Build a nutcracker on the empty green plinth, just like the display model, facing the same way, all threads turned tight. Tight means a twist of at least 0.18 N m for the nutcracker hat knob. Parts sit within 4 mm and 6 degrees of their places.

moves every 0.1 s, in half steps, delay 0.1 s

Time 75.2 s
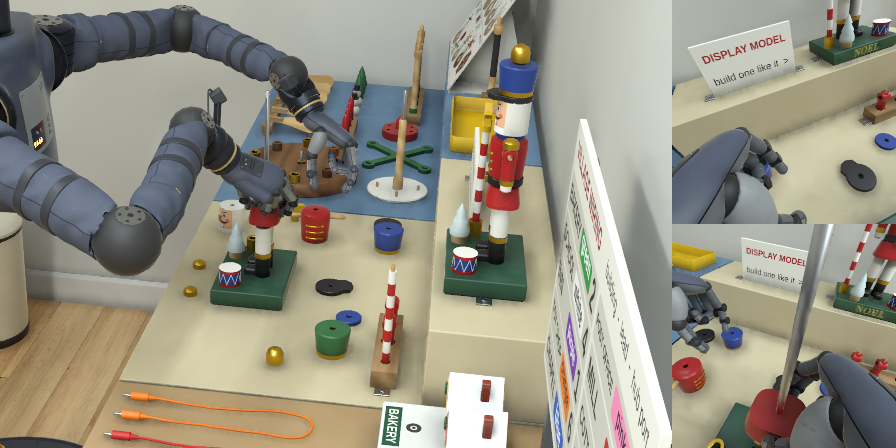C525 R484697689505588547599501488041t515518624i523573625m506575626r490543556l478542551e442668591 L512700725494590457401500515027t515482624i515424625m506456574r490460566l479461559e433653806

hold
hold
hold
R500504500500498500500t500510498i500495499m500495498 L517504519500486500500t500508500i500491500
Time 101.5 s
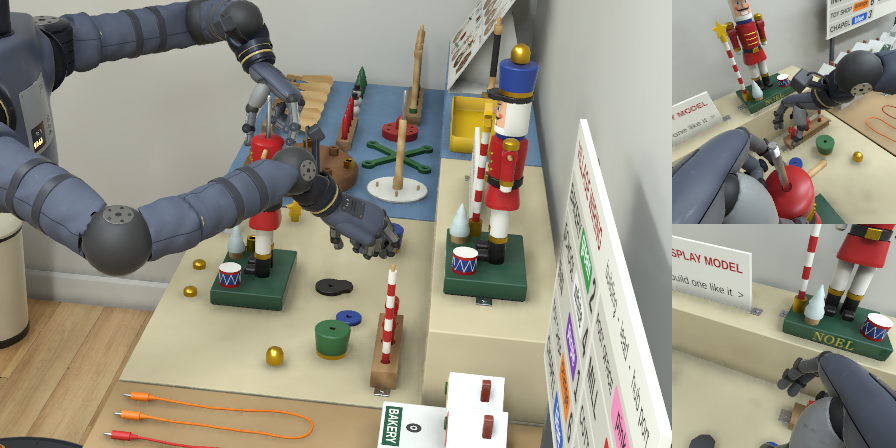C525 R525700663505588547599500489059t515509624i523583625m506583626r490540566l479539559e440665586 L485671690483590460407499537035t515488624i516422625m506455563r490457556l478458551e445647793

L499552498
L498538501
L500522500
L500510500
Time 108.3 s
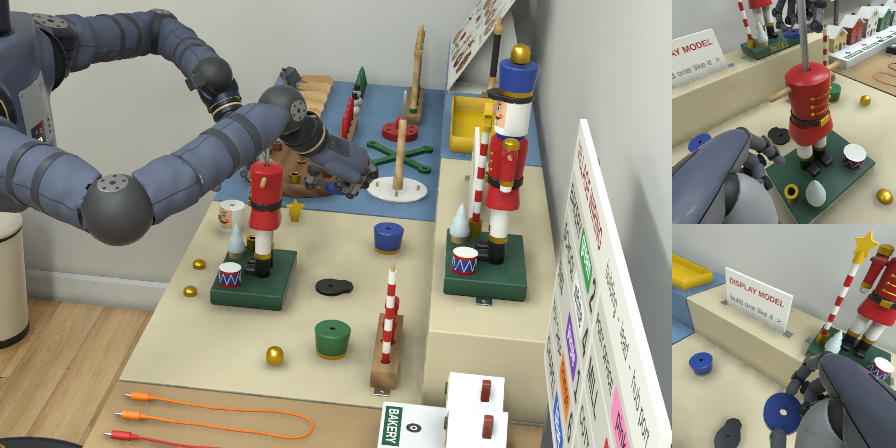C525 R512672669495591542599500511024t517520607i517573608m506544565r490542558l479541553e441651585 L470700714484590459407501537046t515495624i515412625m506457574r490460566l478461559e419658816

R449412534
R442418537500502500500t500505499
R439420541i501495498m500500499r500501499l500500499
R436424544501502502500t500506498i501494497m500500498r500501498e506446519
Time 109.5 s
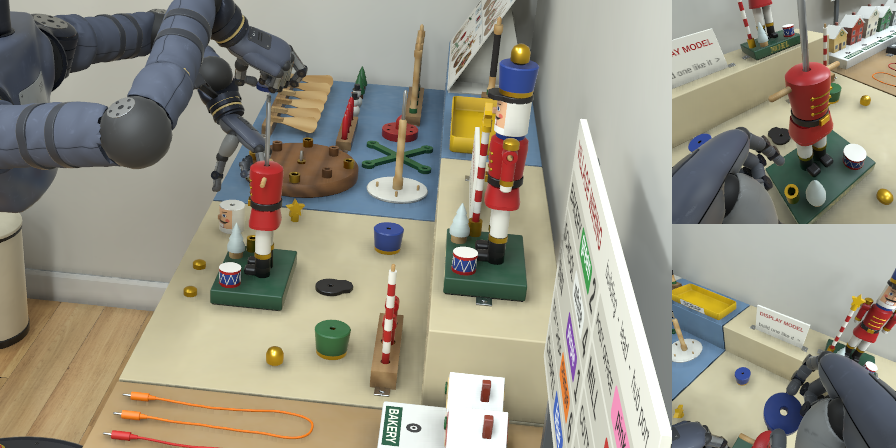C525 R484644691501591542600500499025t516520607i516573608m506545563r490543556l478542551e445630596 L470700714484590459407501537046t515495624i515412625m506457574r490460566l478461559e420658816

R498502501r500499502l501499502
R498508501m500499503
R499516498r500499502l501499502
R499520498
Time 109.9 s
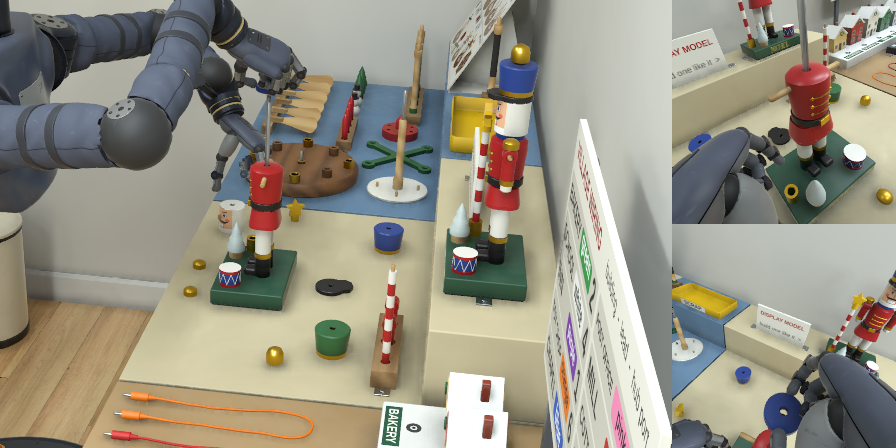C525 R484646691500591542600500500024t516520607i516573608m506544566r490542558l478541553e445631595 L470700714484590459407501537046t515495624i515412625m506457574r490460566l478461559e419658816

R499522498
R500532500
R500546500
R500560500
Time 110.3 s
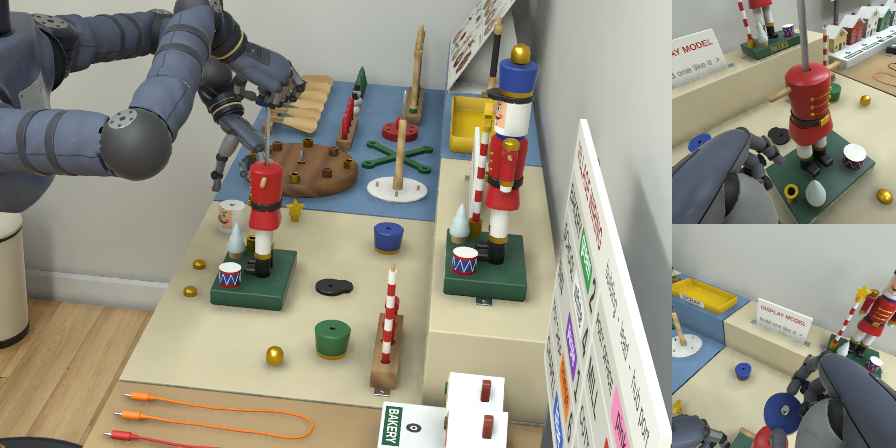C525 R483653691500591542600500500024t516520607i516573608m506544566r490542559l479540554e445635594 L470700714484590459407501537046t515495624i515412625m506457574r490460566l478461559e419658816

R499570498e498536486
R499572498e498532490
R498570501e499534492
R500564500
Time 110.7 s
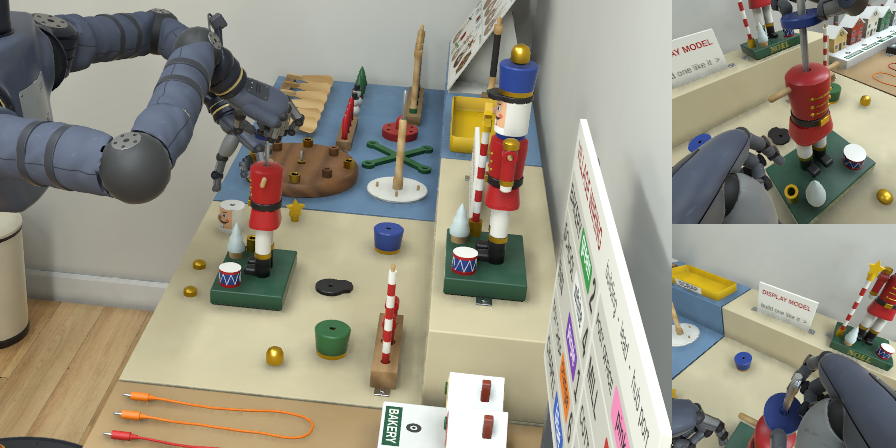C525 R483669691500591542600500500024t516520607i516573608m506544566r490542559l479540554e445643592 L470700714484590459407501537046t515495624i515412625m506457574r490460566l478461559e419658816

R500554500
R500540500
R498526501
R498512501
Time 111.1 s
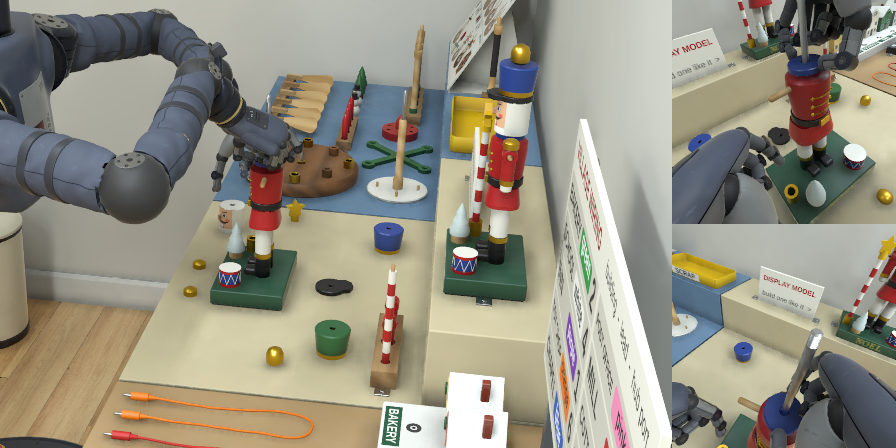C525 R484678691501590543600500500024t516520607i516573608m506544566r490542559l479540554e445649591 L470700714484590459407501537046t515495624i515412625m506457574r490460566l478461559e419658816

Ri501496499m500500501
R500504500t500504499i501495499m501500500
R500504500501500502500m500500499r500501499l500501499
R500504500 L502500506
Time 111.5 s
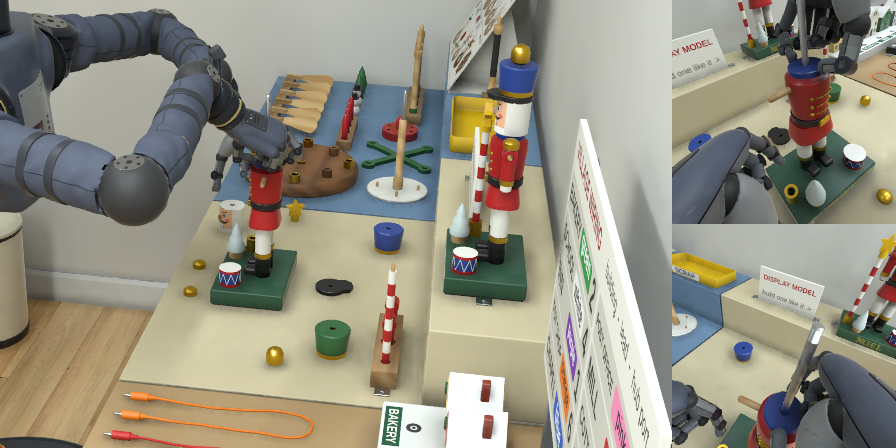C525 R483678691501590543600500499024t517520606i517573607m507544566r490542559l479541553e445649591 L470700714484590459407501537046t515495624i515412625m506457574r490460566l478461559e419658816

Rt500501500i500498500m499500500r500500499l500500499 L506498530
R500504500500498500500t500499500i500501500m500500501r500499501l500499501 L511496558
Rt498498500i499502500 L515500583
R500502500498500501500t499496500i500504500 L517504597
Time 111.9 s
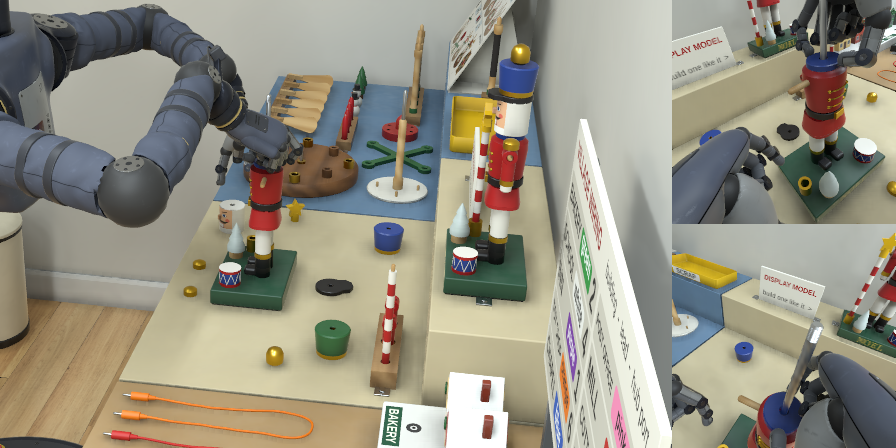C525 R483678691500590543600499500025t517519606i517574607m506544566r490541559l478540554e445649591 L472700725484590459407501537046t515495624i515412625m506457574r490460566l478461559e411656820

R503490492496502502500t498495502i499505502 L515504602
R509478481492502501500t500495503i499505503m500500504r500500502l501500502 L509502605
R528480462485504500500m500499505r500500503l501499504 L504498602
R547490448478504500500m500500505r500500503 L504498596
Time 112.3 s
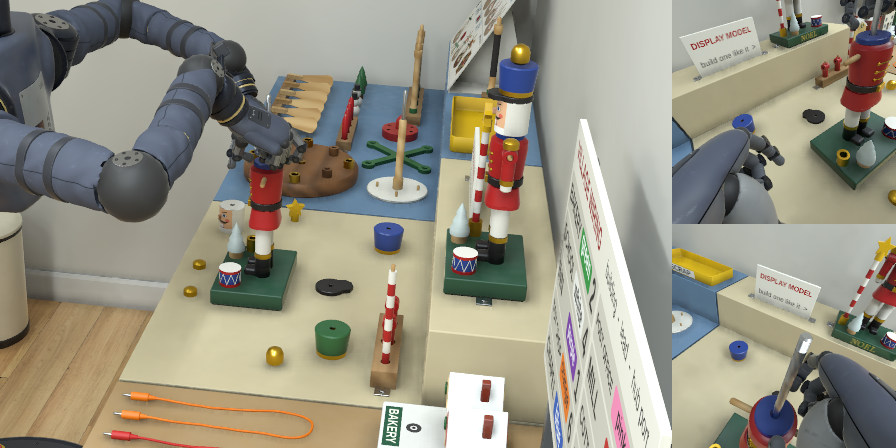C525 R486675686501593537600500498034t515513609i516580610m506544570r490541561l479540556e444646590 L475700748485590459407501537046t515495624i515412625m506457574r490460566l478461559e396652825

R561504439474504500500m500500504l500499503e496476495 L502500577
R569516436472504501500r500500502e497478497 L504502555
R571522437475504502500r500500502l500500502 L502502530
R570526440477504501500m500500501
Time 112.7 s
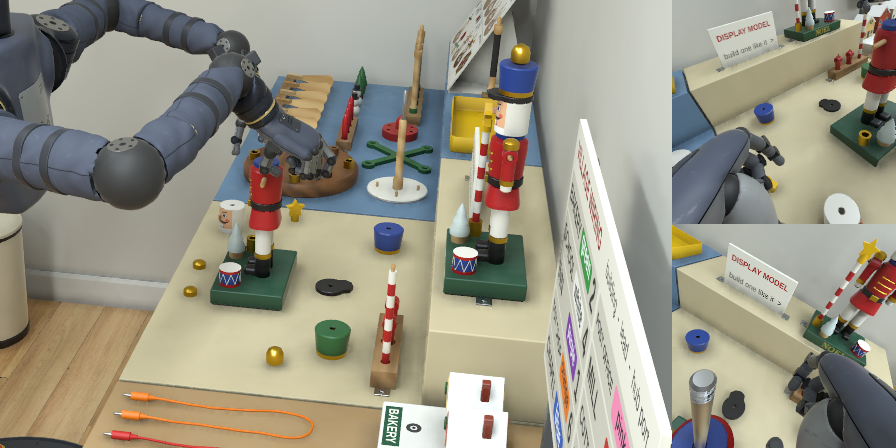C525 R501678672500598518600501495034t516513609i515580610m506544574r490541564l479539559e444642590 L475700761485590459407501537046t515495624i515412625m506457574r490460566l478461559e389651826

R571528442476502499500r500499501 L500500500
R573530446477502501500r500499501
R578530452478504500500
R582532457482504499500r500500501e518500533
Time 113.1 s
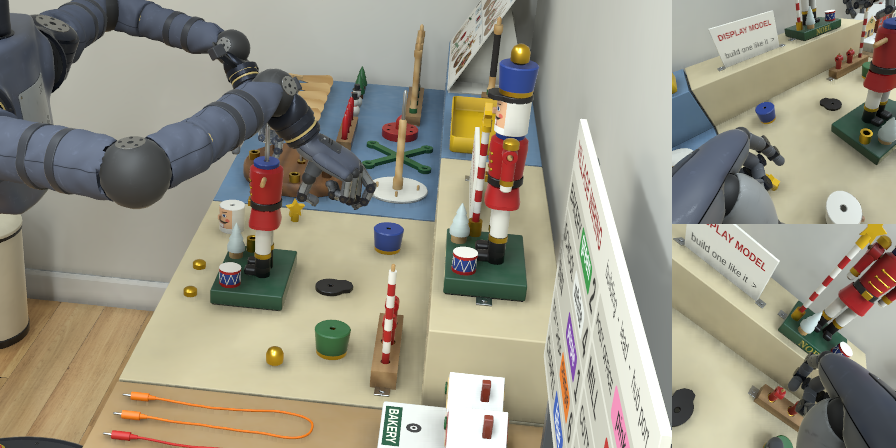C525 R517685659499600501600501493034t516513609i515580610m506544574r490540565l479539560e446643594 L475700761485590459407501537046t515495624i515412625m506457574r490460566l478461559e390651826

R581534461483502501500
R581534466482502499500 L500500500
R572534474478504500500
R555530481476504499500
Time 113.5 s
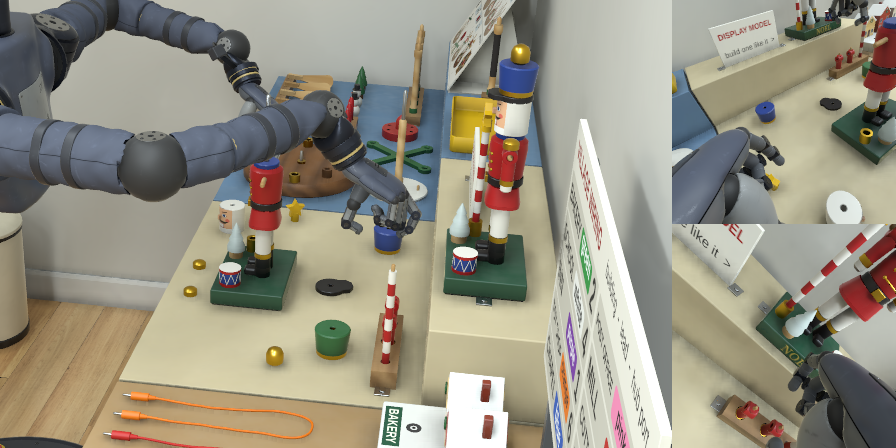C525 R535692651497599487600501491034t516513609i515580610m506544574r490540566l479539560e451645605 L475700761484590459407501537046t515495624i515412625m506457574r490460566l478461559e390650826

R529516492484502498500
R510504498
hold
R498500501500500500500
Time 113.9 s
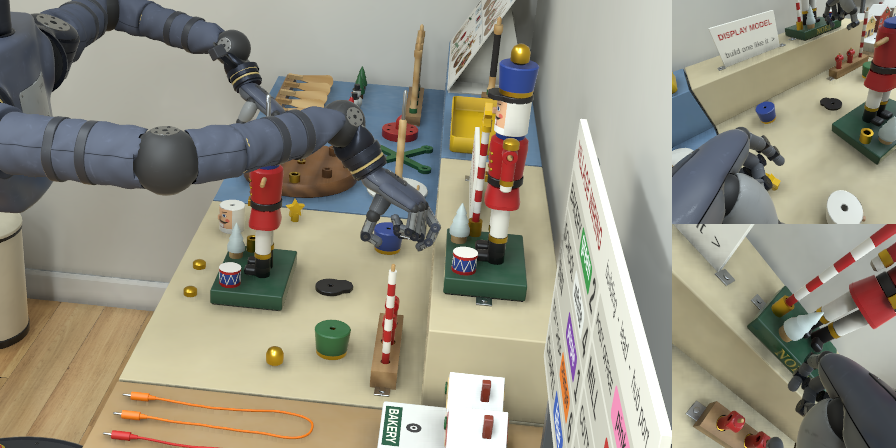C525 R539694649498598480600500490034t516513609i515580610m506544574r490540566l479539560e453645610 L475700761484590459407501537046t515495624i515412625m506457574r490460566l478461559e390650826

hold
hold
Rt500499504i499503505
Rt502492510i499511511
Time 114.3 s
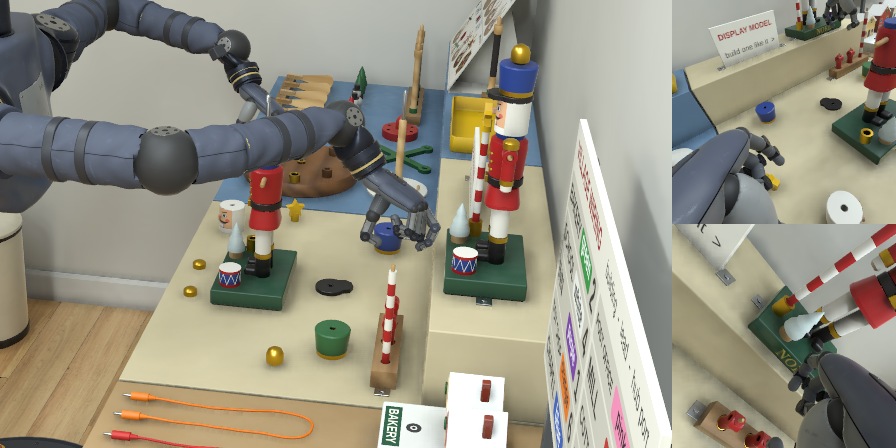C525 R539695649498598479600500490035t516513610i515581612m506544574r490540566l479539560e453645610 L475700761484590459407501537046t515495624i515412625m506457574r490460566l478461559e390650826

Rt499484514i499519513
Rt499479509i501517508
Rt501484503i501512501
Rt501492500i501505499
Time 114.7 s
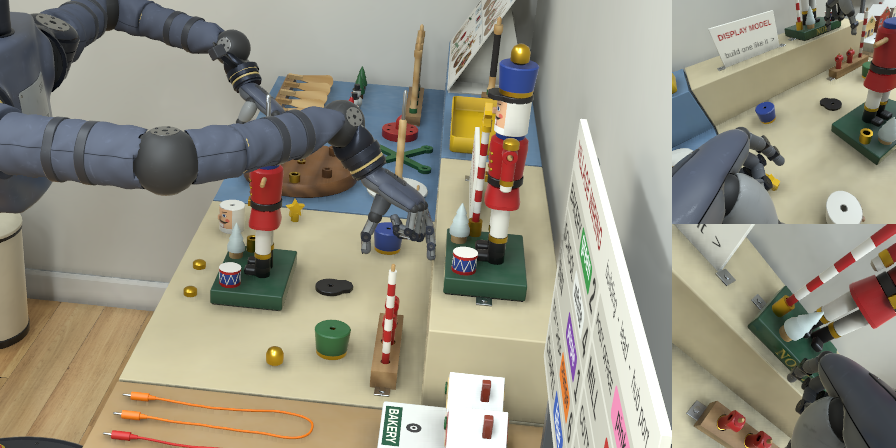C525 R539695649498598479600500490067t516492624i515603624m506544574r490540566l479539560e453645610 L475700761484590459407501537046t515495624i515412625m506457574r490460566l478461559e390650826

R499500498t499497500
Rt498498500i500501500
hold
Rt500509501i500488502
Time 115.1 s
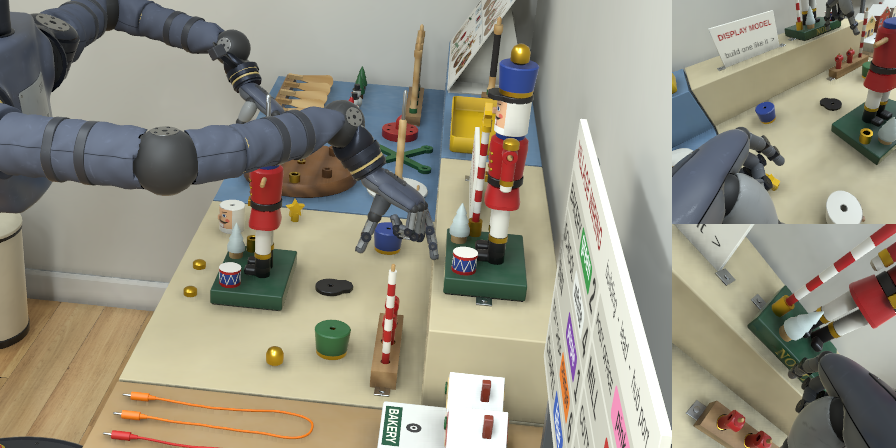C525 R539695649498598479600500490072t515488623i515606623m506544574r490540566l479539560e453645610 L475700761484590459407501537046t515495624i515412625m506457574r490460566l478461559e390650826

R500500500500498500500t500514502i500481502
Rt500514501
Ri500488500
Ri500488500
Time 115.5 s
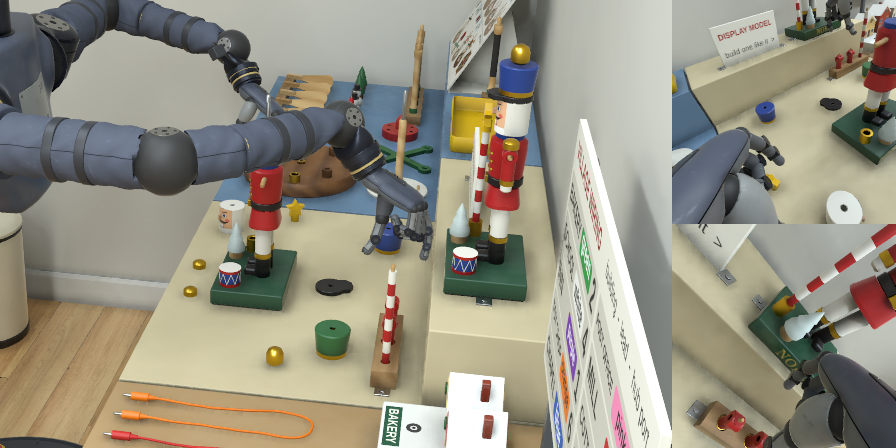C525 R539695649498598479600500491048t515502626i515586625m506544574r490540566l479539560e453645610 L475700761484590459407501537046t515495624i515412625m506457574r490460566l478461559e390650826

R500500500i500488500
Rt500502498i500490500
Rt500509500i500495500
Rt500512500i500497500
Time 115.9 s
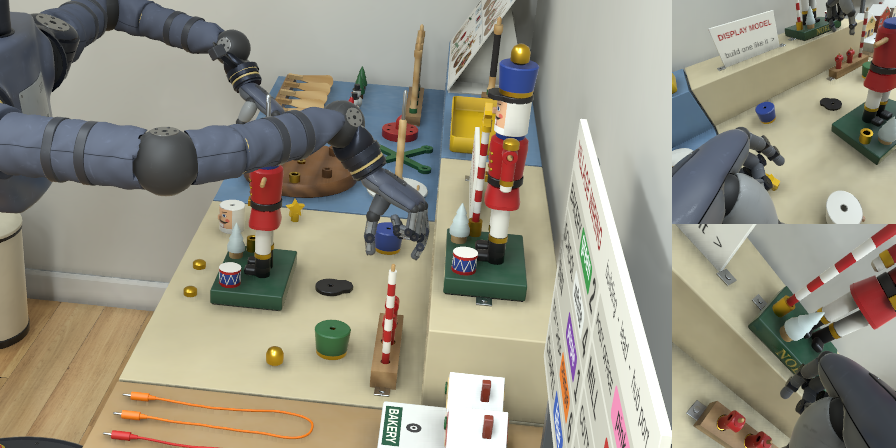C525 R539695649498598479600500491037t515507624i515573625m506544574r490540566l479539560e453645610 L475700761484590459407501537046t515495624i515412625m506457574r490460566l478461559e390650826

Rt500511500
Rt500510500
Rt500501499i500495499m500500499r500500499l500500499
Rt500505499i501491498m500500497r500500497l500500498
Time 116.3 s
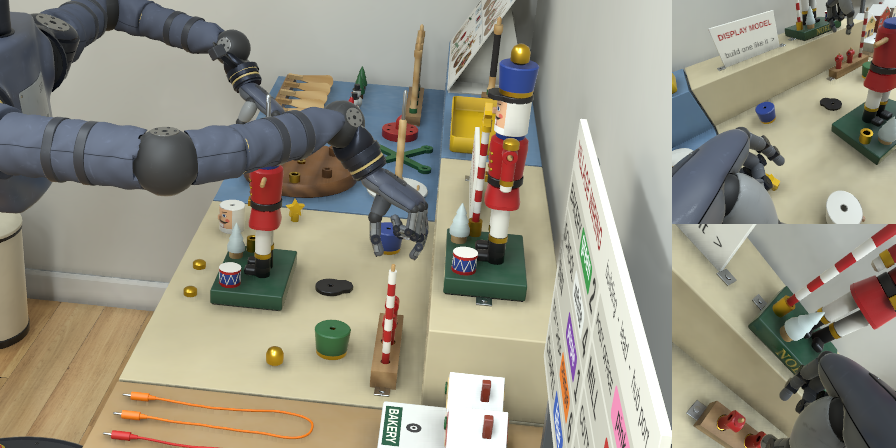C525 R539695649498598479600500491024t515519624i515571625m506544574r490540566l478539560e453645610 L475700761484590459407501537046t515495624i515412625m506457574r490460566l478461559e390650826

Rt500501500i500499500m500500501r500499500l501500500
Rt500505500i500498500m500500501r500500501l501500500
Rt499502500i499505501l500500501
R500506500
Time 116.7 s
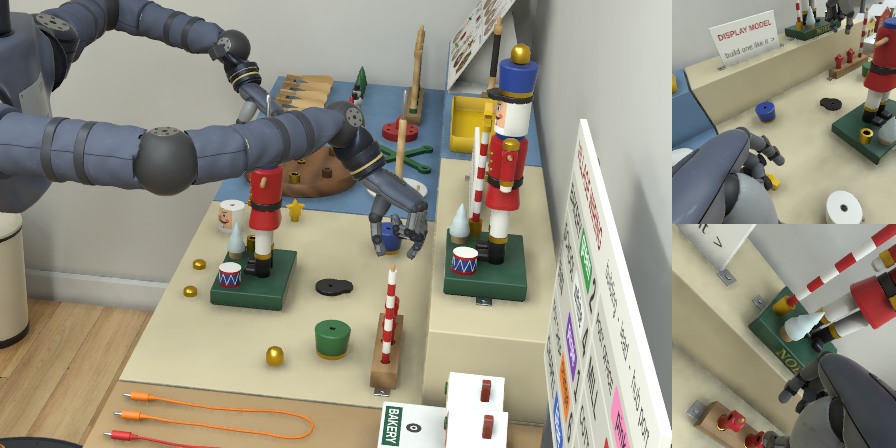C525 R539695649498598479600500491019t515522624i515568625m506543574r490540566l479539559e453645610 L475700761484590459407501537046t515495624i515412625m506457574r490460566l478461559e390650826

R500528500
R499550498
R501562497
R501562497e502524504
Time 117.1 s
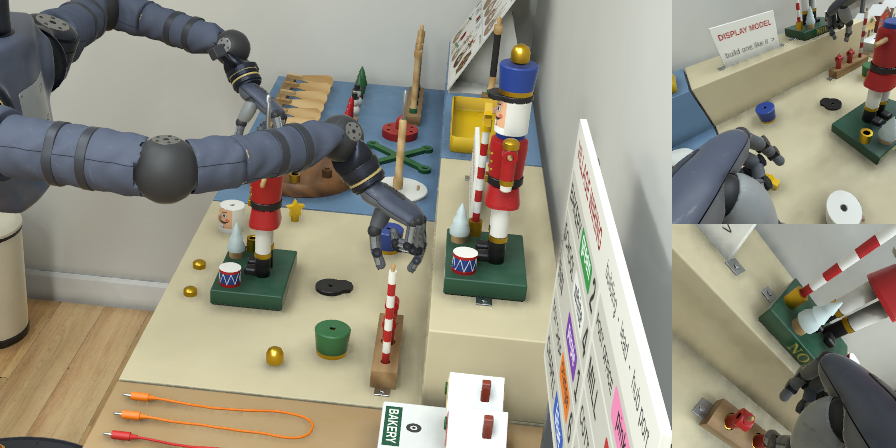C525 R539704649498598479600501491020t515522624i515571625m506544574r490540566l478539559e453650610 L475700761484590459407501537046t515495624i515412625m506457574r490460566l478461559e390650826

R502556499
R500548500t500504500i500495500
R500542500
R500534500i500495500
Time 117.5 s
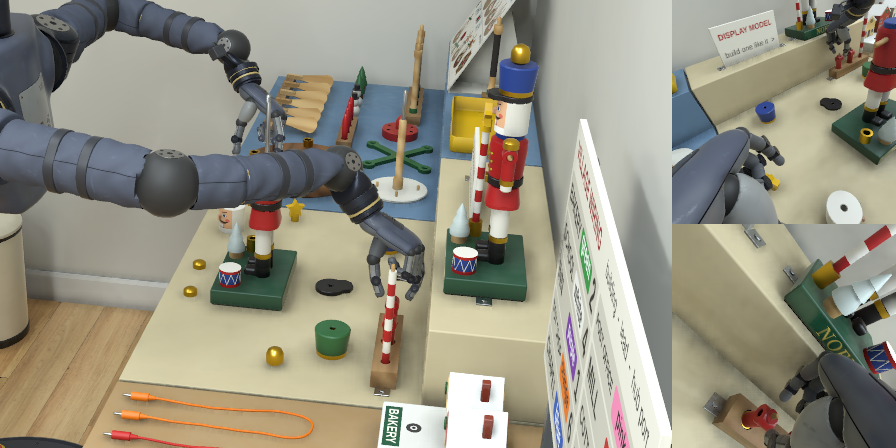C525 R539715649498598479600501491016t515525624i515568625m506543574r490540566l478539559e453655611 L475700761484590459407501537046t515495624i515412625m506457574r490460566l478461559e390650826

R500520500t500503500i500495500
Rt500503500i500495500
Ri500495500
Rt500503500i500495500
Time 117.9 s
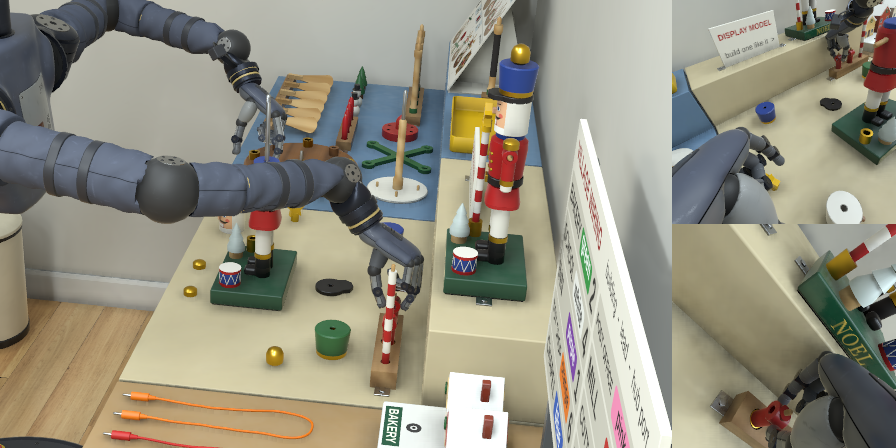C525 R539718649498598479600500491011t515527624i515563626m506543574r490540566l478539559e453657611 L475700761484590459407501537046t515495624i515412625m506457574r490460566l478461559e390650826

Ri500496499
Rt501507498i501493497m500500498r500500498l501501498
Rt501511497i502490496m500500497r500500497
Rm500500497r500500497l501500497
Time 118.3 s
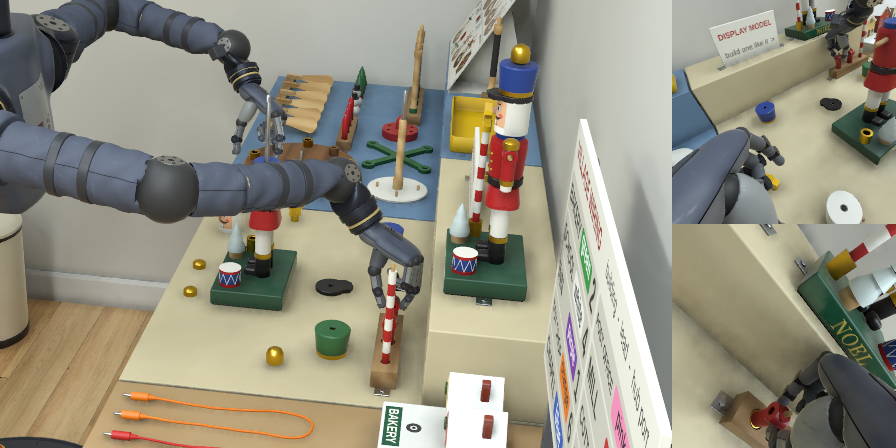C525 R539718649498598479600500491010t515528624i516561625m506544572r490540564l479540558e453657611 L475700761484590459407501537046t515495624i515412625m506457574r490460566l478461559e390650826

Rt501511497i502490497m500500497r500500497l500500498
Rm500500497r500500497l500500498
R499494498i501490497m500500497r500500497l500500498
R500478500
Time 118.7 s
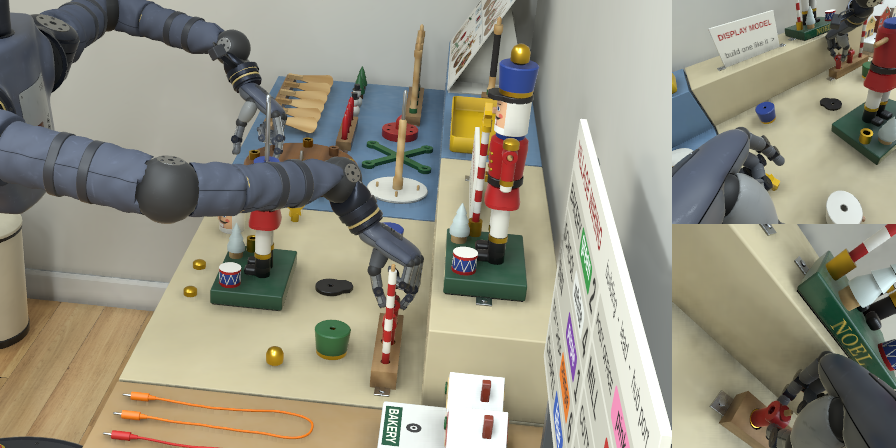C525 R539717649498598479600500491009t515529624i516561625m507544569r490540561l479540555e453657611 L475700761484590459407501537046t515495624i515412625m506457574r490460566l478461559e390650826

R500460500m500500497r500501497l501501498
R498450501
R499444507m500500497r500501497l500501498
R497434525e505460513
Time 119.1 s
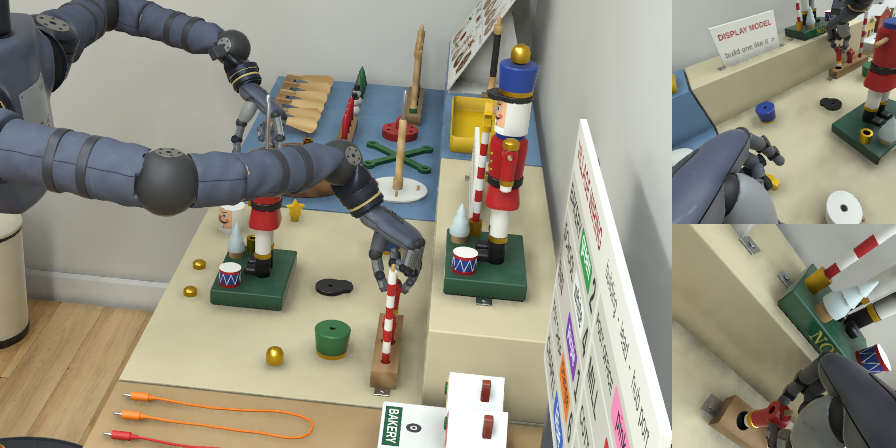C525 R539707650498598479600500491009t515529624i515561625m507544566r490541558l479541553e453652610 L475700761484590459407501537046t515495624i515412625m506457574r490460566l478461559e390650826

R495424545m500501497r499501498l500501498
R490426565
R486436580
R483446588
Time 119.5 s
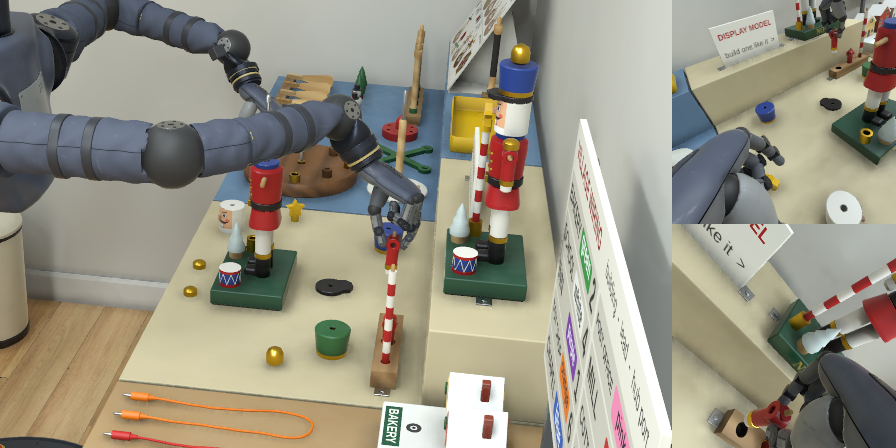C525 R537692663498598480600500491010t515529624i515561625m507545563r490542556l479542551e455644619 L475700761484590459407501537046t515495624i515412625m506457574r490460566l478461559e390650826

R474452589
R460460586e501470549
R446466583
R435474577500498500500
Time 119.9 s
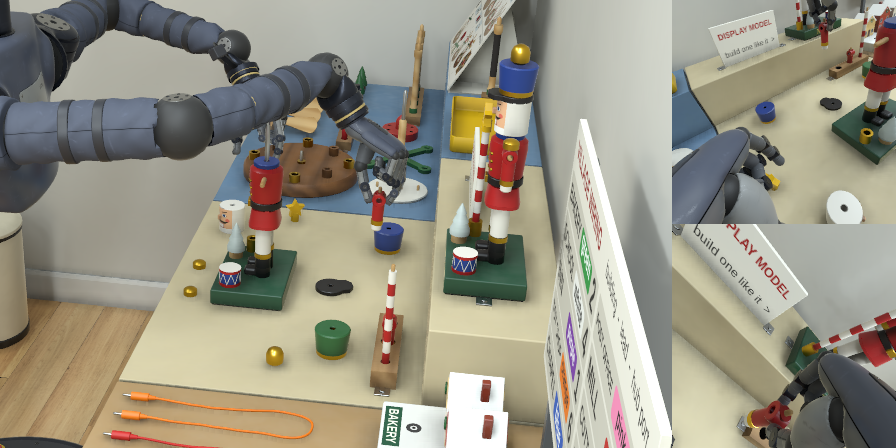C525 R529683682498598479600500491010t515529624i515561625m507545563r490542556l479542551e455638630 L475700761484590459407501537046t515495624i515412625m506457574r490460566l478461559e390650826

R427480574
R422486567
R418490563
R414492558e497484523
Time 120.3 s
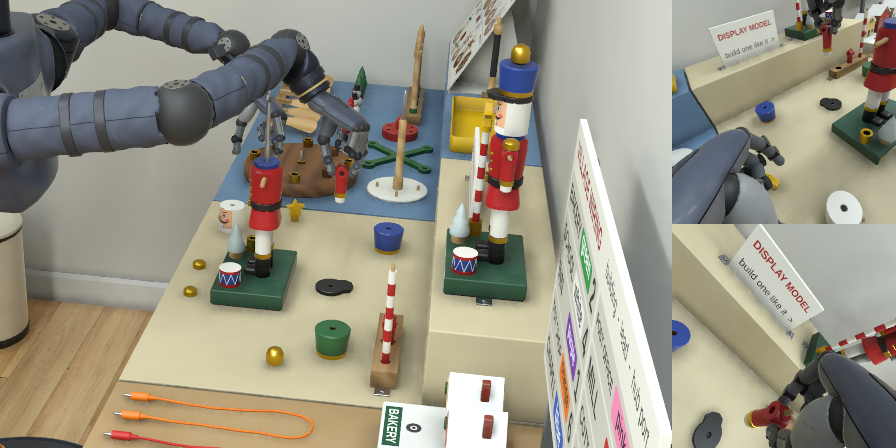C525 R512679697499598479600500492010t515529624i515561625m507545563r490542556l479542551e455636635 L475700761484590459407501537046t515495624i515412625m506457574r490460566l478461559e390650826

R410494555
R411496551
R415500545500498500500
R432506524e496482510
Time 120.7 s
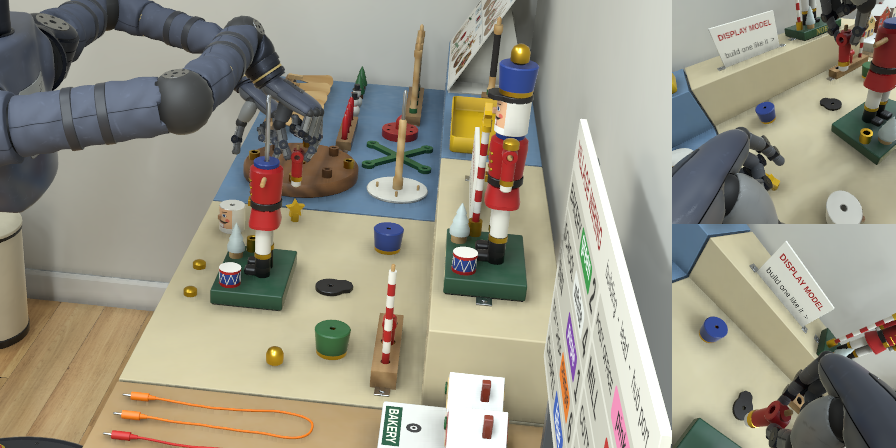C525 R492678709499598480600499493010t515529624i515561625m507545563r490542556l479542551e454634640 L475700761484590459407501537046t515495624i515412625m506457574r490460566l478461559e390650826

R454510504e495474498
R476506495499500503500e497484497
hold
hold
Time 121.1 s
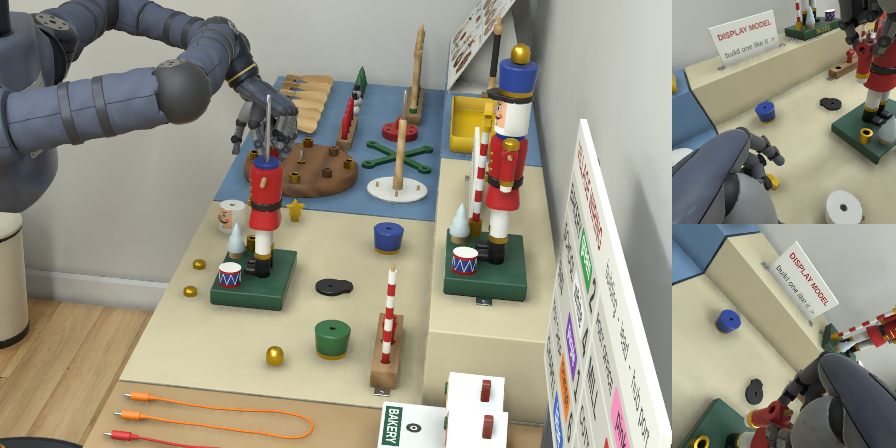C525 R485680709499598479600500493010t515529624i515562625m507545563r490542556l479542551e453630640 L475700761484590459407501537046t515495624i515412625m506457574r490460566l478461559e390650826

hold
R498498496
R496498491499498498500
R496498486
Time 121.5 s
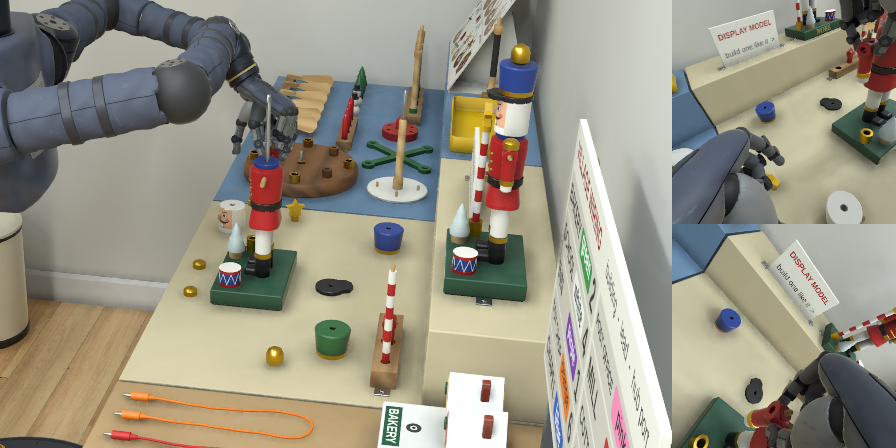C525 R485680708499598479600499493010t515529624i515562625m507545563r490542556l479542551e454630639 L475700761484590459407501537046t515495624i515412625m506457574r490460566l478461559e390650826

R498500486
hold
hold
hold
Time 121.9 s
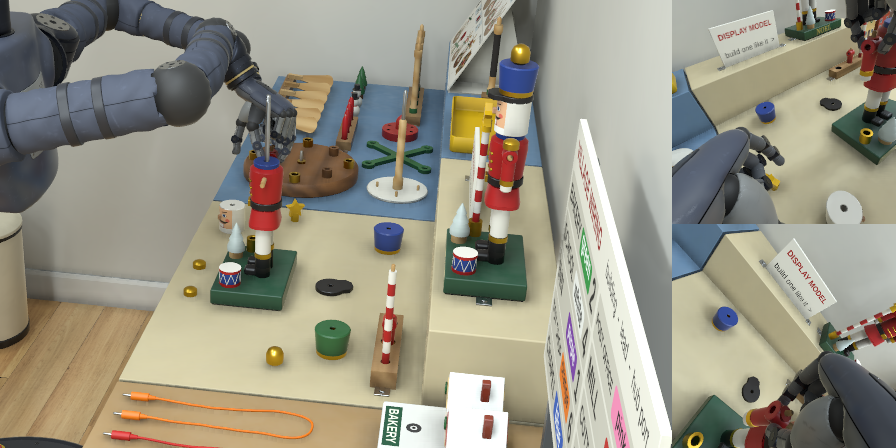C525 R485680707500598479600499494010t515529624i515562625m507545563r490542556l479542551e454630637 L475700761484590459407501537046t515495624i515412625m506457574r490460566l478461559e390650826

hold
hold
hold
hold
hold
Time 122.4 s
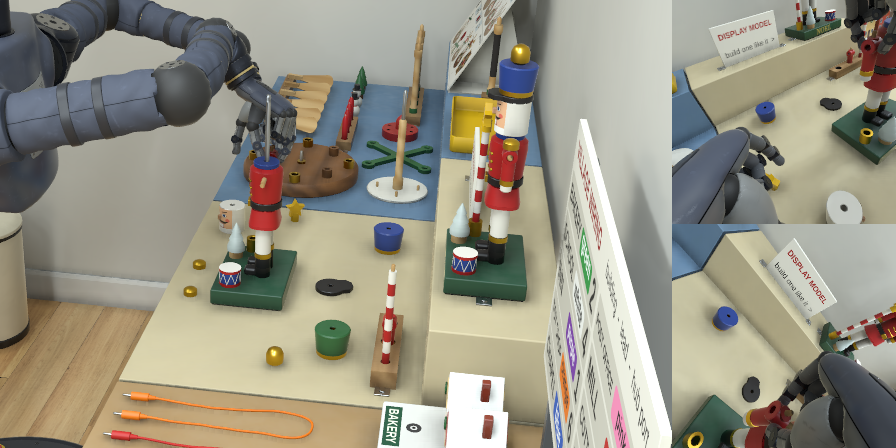C525 R485680707499598479600499494010t515529624i515562625m507545563r490542556l479542551e454630637 L475700761484590459407501537046t515495624i515412625m506457574r490460566l478461559e390650826

hold
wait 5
R498500490
R499500481
R498498479
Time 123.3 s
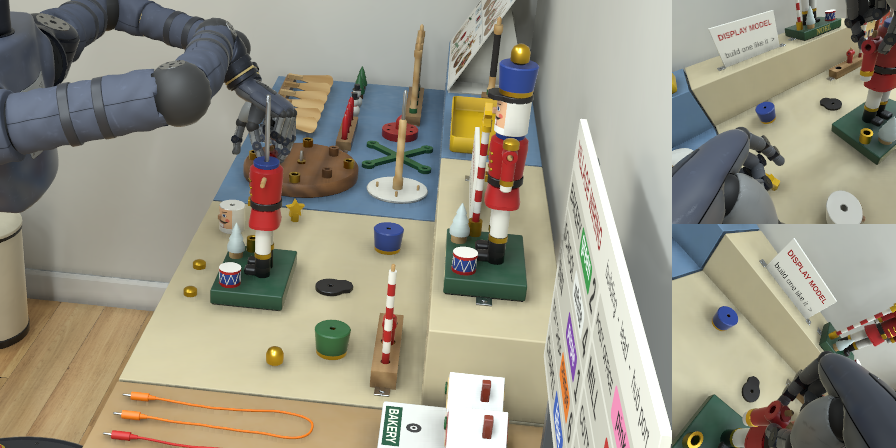C525 R485680705500598479600499494010t515529624i515562625m507545563r490542556l479542551e454630635 L475700761484590459407501537046t515495624i515412625m506457574r490460566l478461559e390650826

R499498481
R498500486
R498502490
R500502494
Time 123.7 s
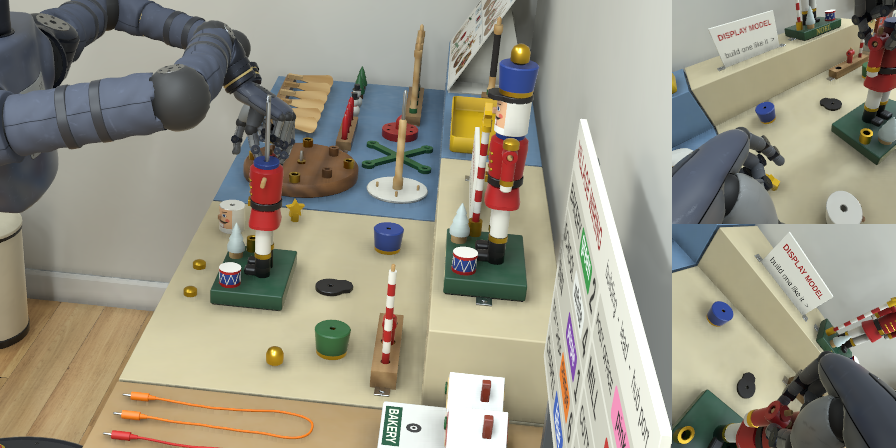C525 R485680702500598479600499494010t515529624i515562625m507545563r490542556l479542551e454630632 L475700761484590459407501537046t515495624i515412625m506457574r490460566l478461559e390650826

hold
hold
hold
R500500500500498500500t500505499i501495499
Rt501500500i500499500
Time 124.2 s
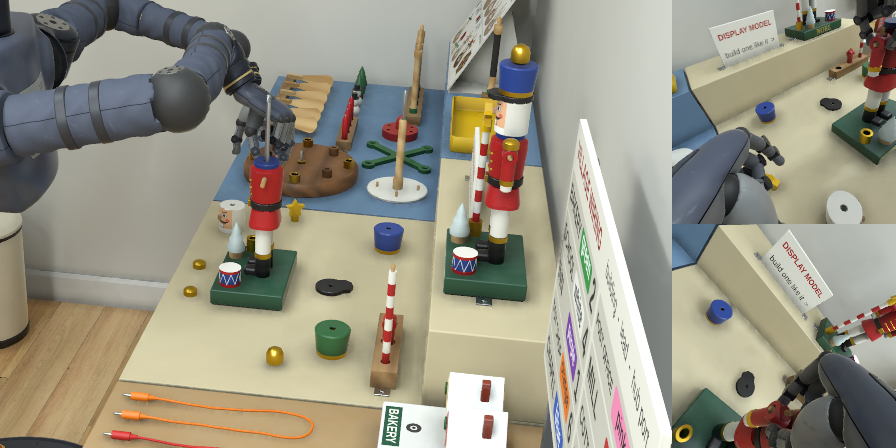C525 R485680701500598479600499494010t515529624i515562625m507545563r490542556l479542551e454630632 L475700761484590459407501537046t515495624i515412625m506457574r490460566l478461559e390650826

Rt500498500i500501500
R499498498t500497500i500502500
R500490500500498500500t500497500i500504500
R501478502503494501500t500495500i500507500m500500502r500499502l500499501
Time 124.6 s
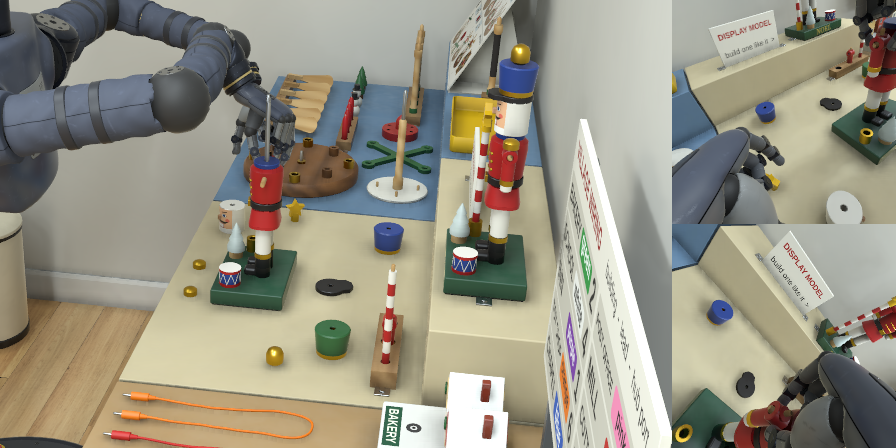C525 R485680701500598479600499495014t515526624i515564625m507545563r490542556l479542551e454630631 L475700761484590459407501537046t515495624i515412625m506457574r490460566l478461559e390650826

R506464508503490501500t500497500i500507500m500497504r500497503l500499504
R511454517502486499500m500500506r500499506l500499503
R519450531504486498500t500499500m500500506l501499505e494474516
R525454539503488501500m500500506r500499503l500500503
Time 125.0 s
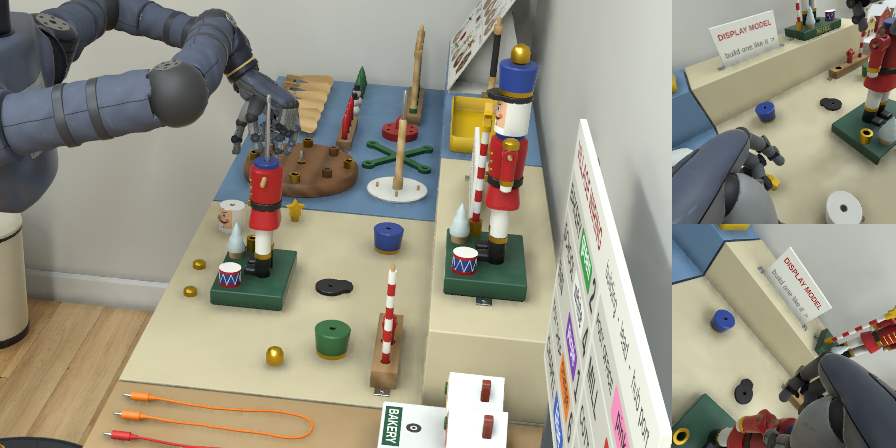C525 R487671704501598480600499503020t515523624i515571625m507544568r490540561l478541554e453626632 L475700761484590459407501537046t515495624i515412625m506457574r490460566l478461559e390650826

R523466538503492501500m500500505r500500502l500500503
R519478529502496499500r500500502l500500502
R511490515r500500502
Rr500500502
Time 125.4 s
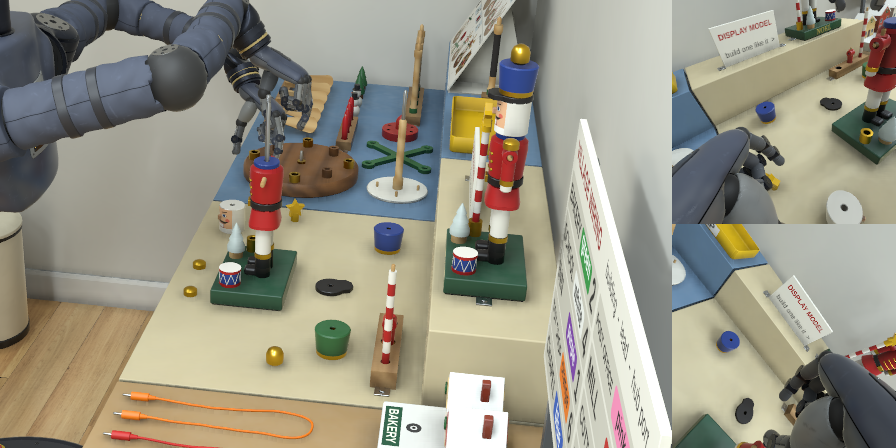C525 R491665711502598482600500508021t515522624i515572625m507544573r490540564l478540558e452624638 L475700761484590459407501537046t515495624i515412625m506457574r490460566l478461559e390650826

hold
Rr500501501l500499501
hold
Rt500496501i500505501m499499505
Rt500486502i502513502m498504523
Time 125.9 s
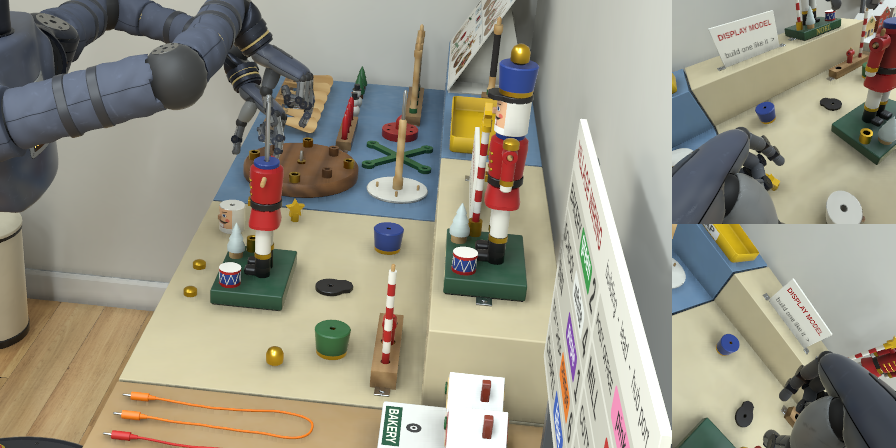C525 R491665712502598482600499508021t515522624i515572625m507544574r490540566l478539559e452624638 L475700761484590459407501537046t515495624i515412625m506457574r490460566l478461559e390650826

Rt500477501i505525500m498526543l501500500
Rt500472498i507527498m500551544
Rt500479497i503519497m501557526
Ri504509498m501534507
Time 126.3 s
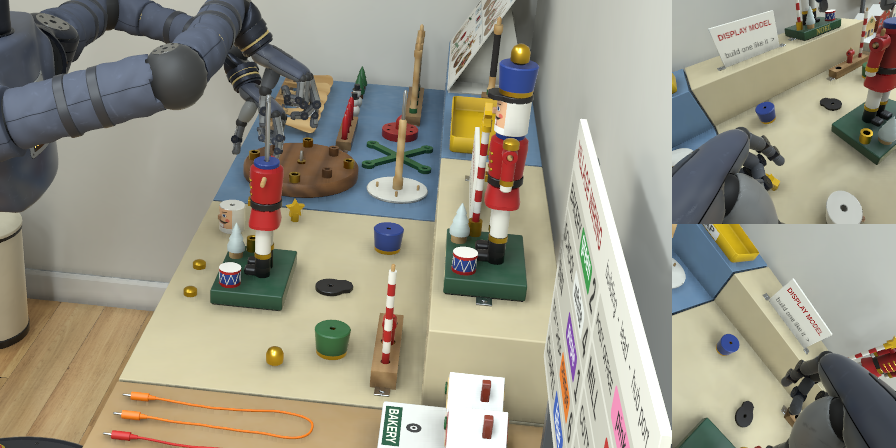C525 R491665712502598482600499508079t515496625i521600626m505579623r490540566l479539559e452624638 L475700761484590459407501537046t515495624i515412625m506457574r490460566l478461559e390650826

Ri502503499m501517500
hold
R503498501t500506501i500496501m500496500
R515490520t500516501i500485501m500488500
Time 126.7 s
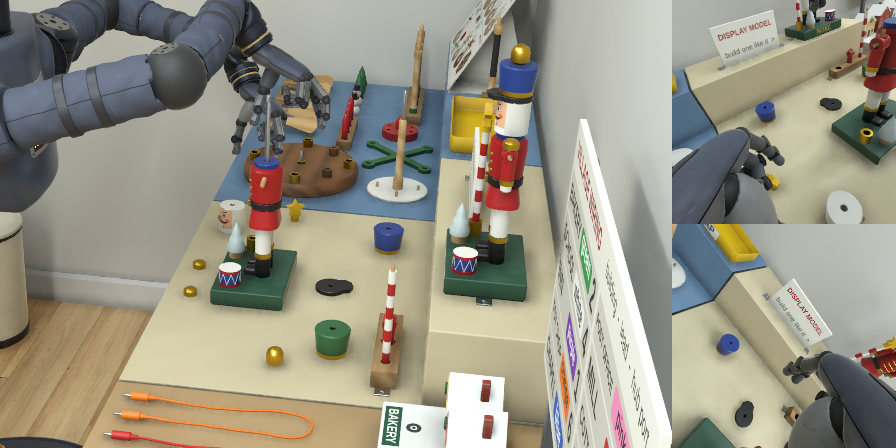C525 R492665712502598482600499508096t515488623i524605624m506605625r490540566l479539559e452624638 L475700761484590459407501537046t515495624i515412625m506457574r490460566l478461559e390650826

R529480544500498500500t500516501i500485501m500488500
R548476558500496500500t500513500i500488500m500488500
R566474559502494499500t500514500i500489500m500488500
R573482513504488498500t500515500i500488500m500488500
